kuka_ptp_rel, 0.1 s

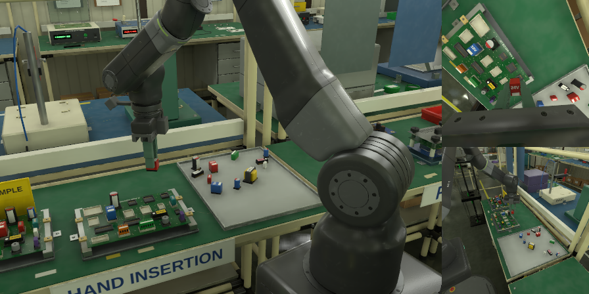R joints -23 45 82 0 53 -27, 572 142 132, 0 -1 -100, 77 -64 0, 19. Torso joints 497. Camera -296 487 588, 77 -48 -42, -53 -85 -1

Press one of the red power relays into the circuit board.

PTP_REL {A1 -1.31, A2 0.17, A3 -0.24, A4 0.17, A5 -0.36, A6 5.47}
GRIP(0.0)
